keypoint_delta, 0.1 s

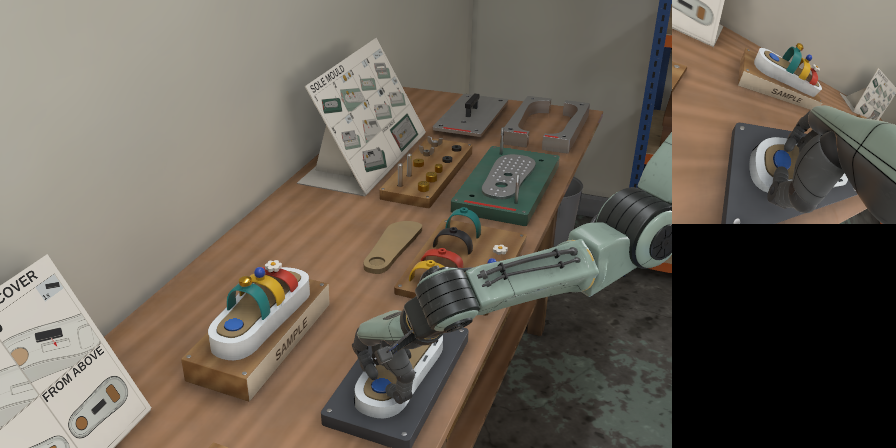R 43 834 951, 0 100 0, -53 0 85, 17, tips 22 31 129, 24 80 130, 8 54 76, -14 51 68. Base. Camera 879, -2 49 87, 100 4 0

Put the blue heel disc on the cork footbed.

R501490505507500490493500512t500490503i498511502m500499507r500499506 B500500500
